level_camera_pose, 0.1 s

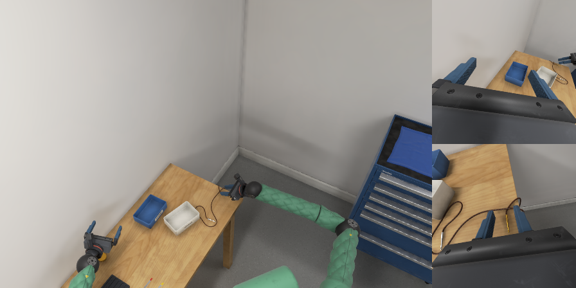R 30 1683 1207, -72 57 40, 49 0 87, 40. L -506 1468 859, 13 21 97, 98 12 -15, 110. Camera 1727, -1 73 68, 100 1 0
R507921552428557540549500587040 L374867465513521597598512485110

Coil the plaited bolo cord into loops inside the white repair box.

R507922552428557540549500587040
